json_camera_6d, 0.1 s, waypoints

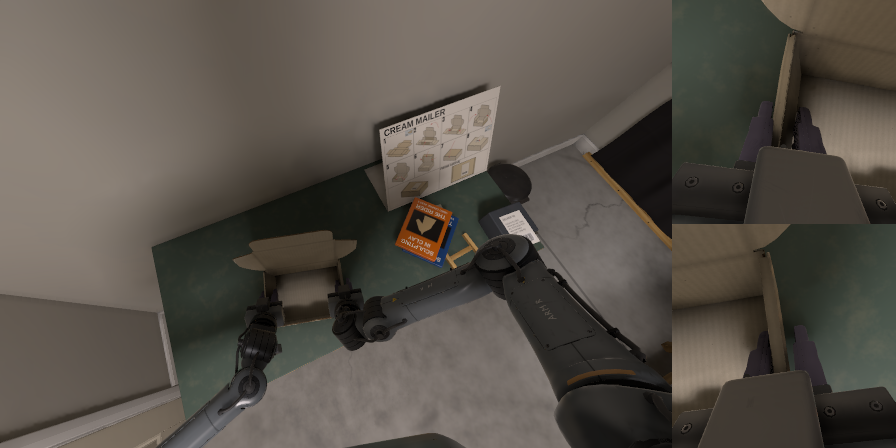R 22 187 842, -6 -31 95, 99 -17 1, 22. L -200 217 823, -11 -31 95, 99 -14 7, 24. Base. Head -8 68. Camera 886, 0 -37 -93
{"right": {"position": [0.022, 0.187, 0.842], "rotation": [-0.153, -0.937, -0.314, 0.986, -0.165, 0.011], "gripper": 0.022}, "left": {"position": [-0.200, 0.217, 0.823], "rotation": [-0.115, -0.941, -0.319, 0.987, -0.144, 0.069], "gripper": 0.024}, "base": [0.000, 0.000, 0.000], "head": [-0.140, 1.187]}

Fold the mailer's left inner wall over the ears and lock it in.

{"right": {"position": [0.026, 0.187, 0.842], "rotation": [-0.264, -0.914, -0.307, 0.962, -0.228, -0.148], "gripper": 0.019}, "left": {"position": [-0.208, 0.221, 0.827], "rotation": [-0.005, -0.956, -0.293, 0.968, -0.078, 0.239], "gripper": 0.018}, "base": [0.000, 0.000, 0.000], "head": [-0.130, 1.187]}
